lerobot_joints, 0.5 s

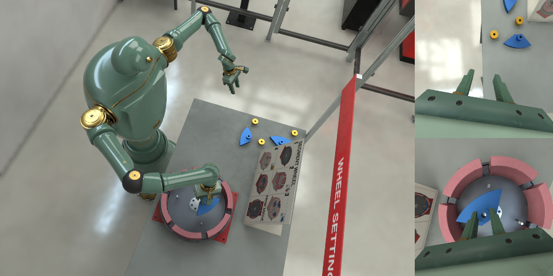R joints 101 27 -105 76 -131 103 62, 589 -221 1025, 15 -26 -95, -70 -71 8, 26. L joints 112 91 -112 131 -133 82 21, 398 392 1032, 38 1 -92, 2 -100 0, 44. Torso joints 371. Base. Camera 687 -527 2307, -18 41 -90, 85 52 6
{"right_j1.pos": 101.1, "right_j2.pos": 27.0, "right_j3.pos": -104.6, "right_j4.pos": 76.0, "right_j5.pos": -130.8, "right_j6.pos": 102.7, "right_j7.pos": 61.7, "right_grip.pos": 23, "left_j1.pos": 111.8, "left_j2.pos": 90.5, "left_j3.pos": -111.7, "left_j4.pos": 130.6, "left_j5.pos": -132.8, "left_j6.pos": 82.3, "left_j7.pos": 21.0, "left_grip.pos": 40, "t1.pos": 370.9, "forward.pos": 0.0, "left.pos": 0.0, "turn_left.pos": 0.0}

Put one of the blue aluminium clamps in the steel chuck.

{"right_j1.pos": 98.2, "right_j2.pos": 28.2, "right_j3.pos": -106.4, "right_j4.pos": 67.5, "right_j5.pos": -137.6, "right_j6.pos": 102.6, "right_j7.pos": 77.4, "right_grip.pos": 0, "left_j1.pos": 111.8, "left_j2.pos": 90.6, "left_j3.pos": -111.7, "left_j4.pos": 130.6, "left_j5.pos": -132.9, "left_j6.pos": 82.4, "left_j7.pos": 21.0, "left_grip.pos": 40, "t1.pos": 370.9, "forward.pos": 0.0, "left.pos": 0.0, "turn_left.pos": 0.0}
